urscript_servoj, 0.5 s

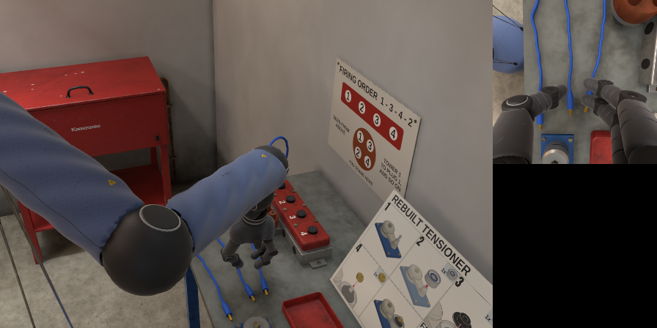R joints 61 62 -82 105 -65 -8 135, 660 -359 944, 4 24 -97, 99 -13 1, 23, tips 0 -24 176, 15 22 178, -15 22 178. Torso joints 935. Base. Camera 232 -1244 1865, 36 76 -54, 90 -43 1
servoj([1.0697, 1.0826, -1.4359, 1.8412, -1.1350, -0.1454, 2.3638])
rq_move(216)
set_thumb([0.000, -0.024, 0.176])
set_index([0.015, 0.022, 0.178])
set_middle([-0.015, 0.022, 0.178])
set_torso([0.935])
set_base([0.000, 0.000, 0.0000])

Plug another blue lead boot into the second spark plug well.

servoj([1.1354, 0.9929, -1.5594, 1.8123, -1.2802, -0.3163, 2.3930])
set_thumb([0.000, -0.024, 0.177])
set_base([0.000, 0.000, 0.0004])
